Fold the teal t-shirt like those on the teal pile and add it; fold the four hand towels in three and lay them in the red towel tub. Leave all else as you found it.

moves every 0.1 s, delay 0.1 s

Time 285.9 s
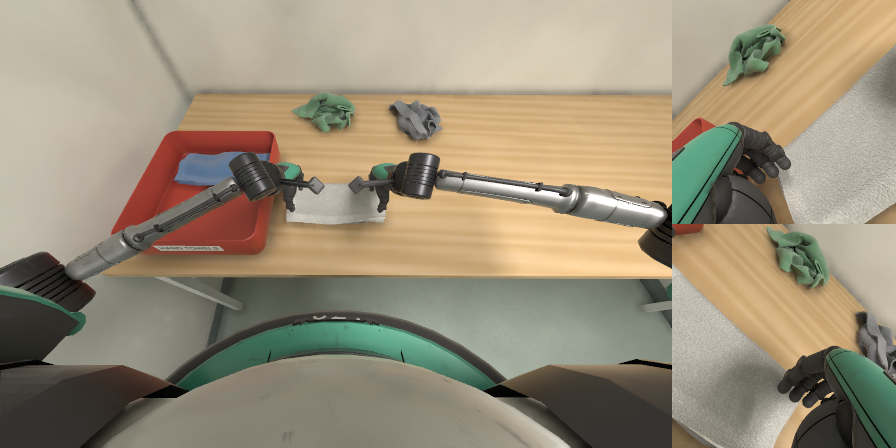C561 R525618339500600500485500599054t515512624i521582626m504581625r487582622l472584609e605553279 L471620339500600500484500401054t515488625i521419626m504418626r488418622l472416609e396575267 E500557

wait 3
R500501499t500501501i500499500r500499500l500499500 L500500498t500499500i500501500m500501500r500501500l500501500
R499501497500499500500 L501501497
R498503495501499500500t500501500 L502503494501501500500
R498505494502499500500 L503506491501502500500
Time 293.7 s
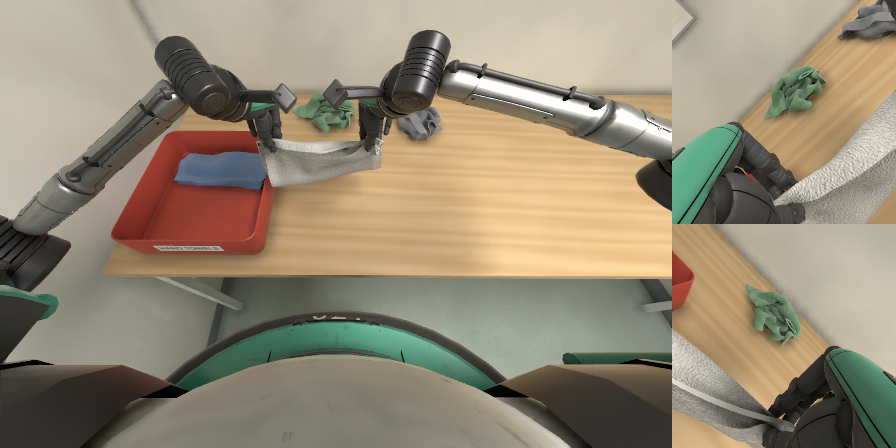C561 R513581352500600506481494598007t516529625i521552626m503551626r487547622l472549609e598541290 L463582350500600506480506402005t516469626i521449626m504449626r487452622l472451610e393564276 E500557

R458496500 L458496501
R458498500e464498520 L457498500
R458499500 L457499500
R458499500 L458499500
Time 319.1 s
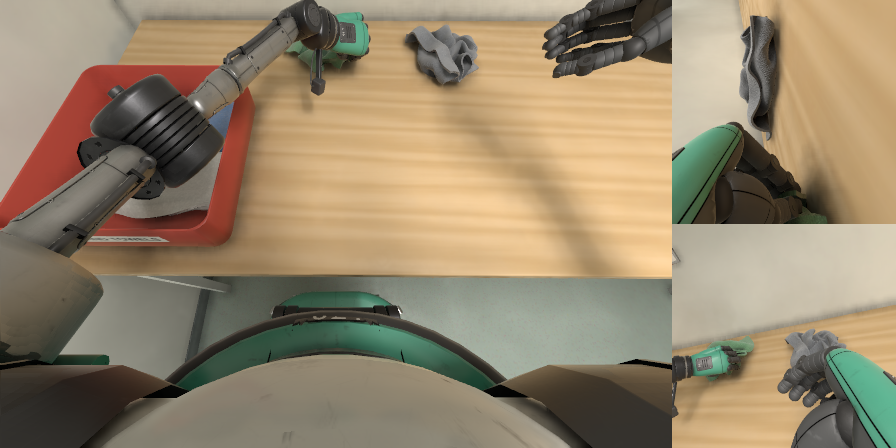C568 R574547334419557515518500598055t515512624i521582625m504582626r487583622l472585610e625515219 L508596408500571571400506494000t515464626i521450625m504450627r488453622l472451609e448550300 E500557

L500490496
L499488495
L500485494
L500486493
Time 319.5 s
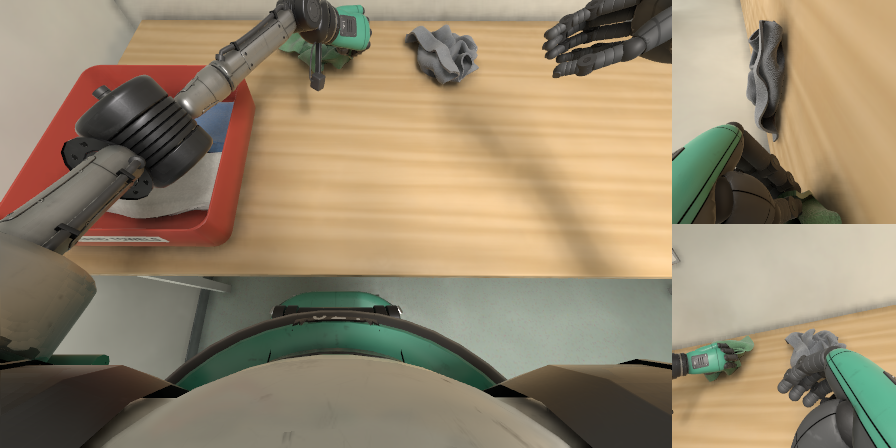C568 R574547334419557515518500598055t515512624i521582625m504582626r487583622l472585610e625515219 L508591406500571571400506494000t515464626i521450625m504450627r488453622l472451609e443550300 E500557

L500486493
L500486494
L500488495
L500492496
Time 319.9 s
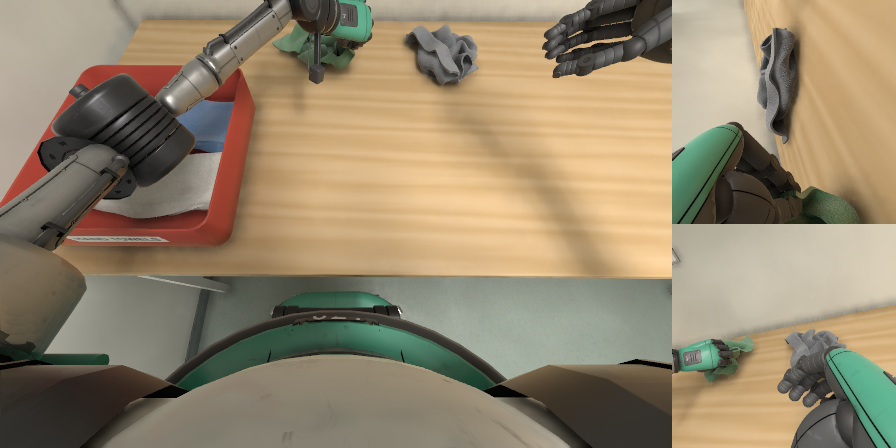C568 R574547334419557515518500598055t515512624i521582625m504582626r487583622l472585610e625515219 L508585403500571571400506494000t515464626i521450625m504450627r488453622l472451609e438550300 E500557

hold
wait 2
L500499500
L500498500
L500494500499499499500
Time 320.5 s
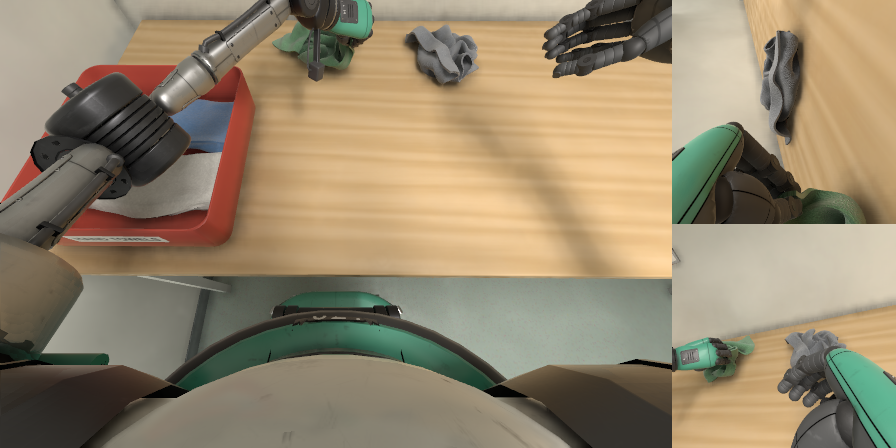C568 R574547334419557515518500598055t515512624i521582625m504582626r487583622l472585610e625515219 L508585403500571571400506494000t515464626i521450625m504450627r488453622l472451609e437550300 E500557

L500488499498498498500
L499480498498497497500
L499473496497496496500
L498467495496494495500
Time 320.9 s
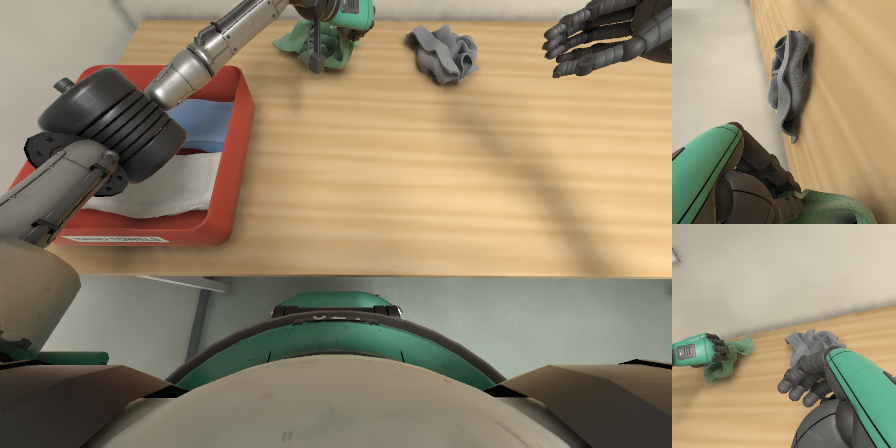C568 R574547334419557515518500598055t515512624i521582625m504582626r487583622l472585610e625515219 L508580402500572569401509491000t515464626i521450625m504450627r488453622l472451609e436548301 E500557

L497463494495494495500
L497463492495494495500
L497463492495494494500e490485502
L496463491495494494500
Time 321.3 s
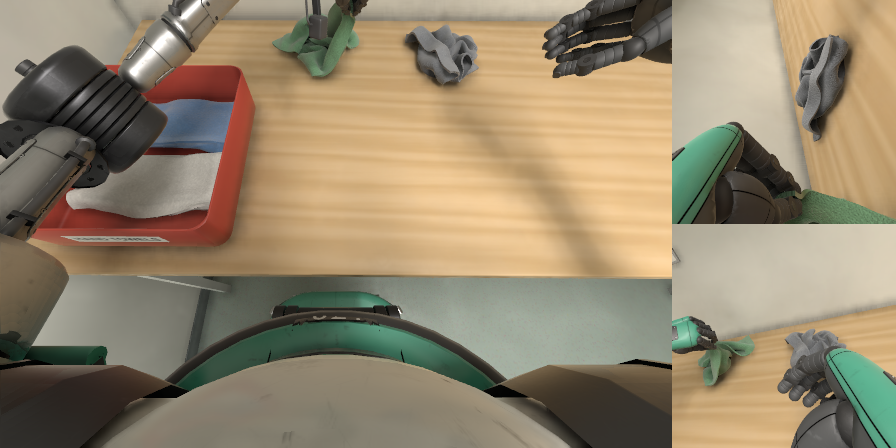C568 R574547334419557515518500598055t515512624i521582625m504582626r487583622l472585610e625515219 L507566400500576565403515482000t515464626i521450625m504450627r488453622l472451609e433544302 E500557

L496465491494494494500
L496471492492494494500
L497477493491494493500
L497481495490495493500
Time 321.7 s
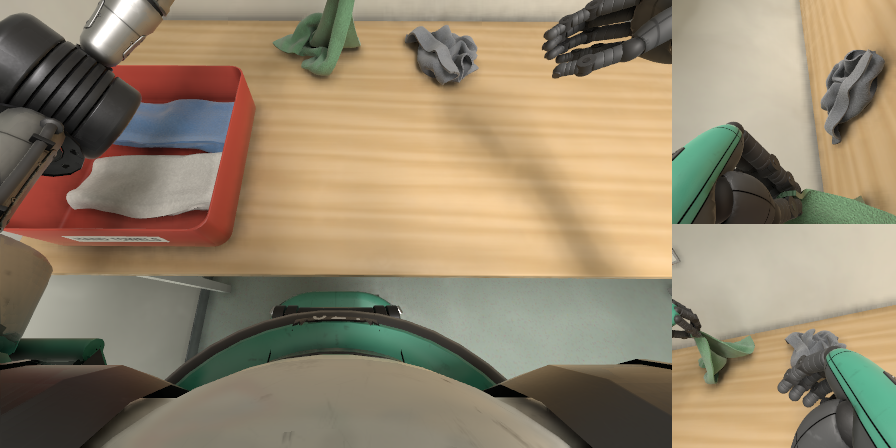C568 R574548334419557515518500598055t515512624i521582625m504582626r487583622l472585610e625515220 L506552396501582557406521472000t515464626i521450625m504450627r488453622l472451609e430538302 E500557

L496483495489495492500
L496483495488495492500
L495483495488495492500
L495483495489495492500
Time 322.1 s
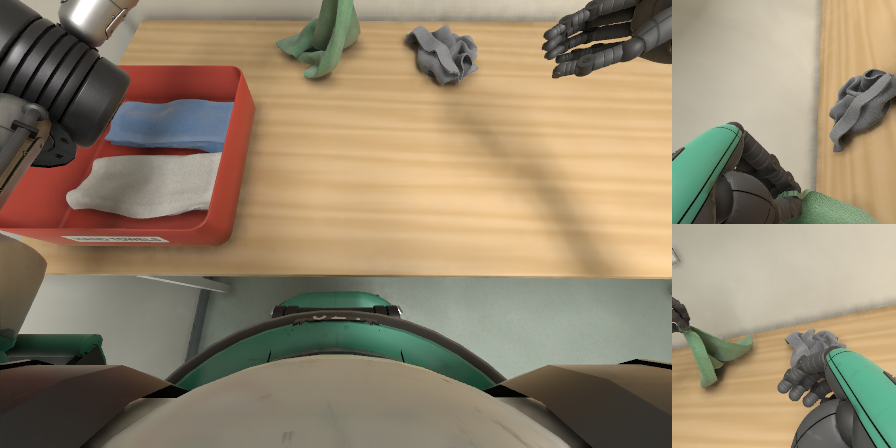C568 R574548334419557515518500598055t515512624i521582625m504582626r487583622l472585610e625515219 L504545394507589544412526461000t515464626i521450625m504450627r488453622l472451609e430535303 E500557

L494483494489495492500
L494483494489495492500
L493484493489495493500
L493484493489495492500
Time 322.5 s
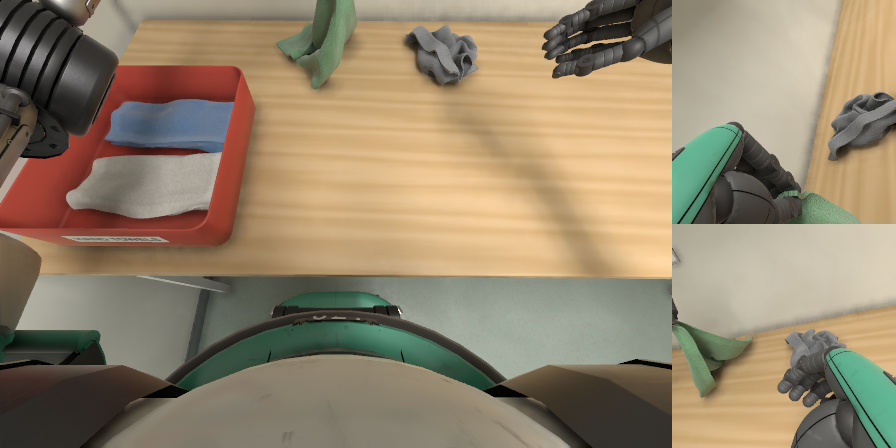C568 R574548334419557515518500598055t515512624i521582625m504582626r487583622l472585610e625515219 L502538391515594530418529450000t515464626i521450625m504450627r488453622l472451609e431532303 E500557

L493483493489495492500
L493484493489495492500
L493485493488495492500
L493486492488495492500
